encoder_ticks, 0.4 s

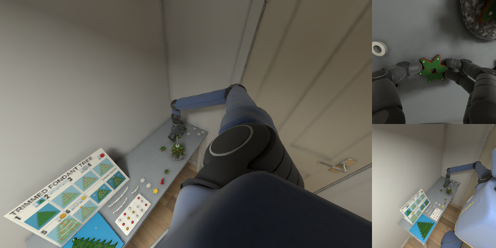R joints 45 72 -70 88 -66 -12 24, 608 -662 6, 1 1 -100, 22 98 1, 52, tips 0 -38 161, 15 36 163, -15 36 163. Torso joints 898. Base. Head -55 43. Camera 102 -79 899, 42 -60 -68, -82 -57 0
2556,2864,1254,3054,1302,1910,2321,52,0,-38,161,15,36,163,-15,36,163,898,0,0,2048,1419,2532

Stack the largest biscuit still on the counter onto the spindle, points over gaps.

2556,2863,1254,3053,1303,1910,2319,41,0,-37,160,15,25,160,-15,32,160,898,0,0,2048,1419,2532
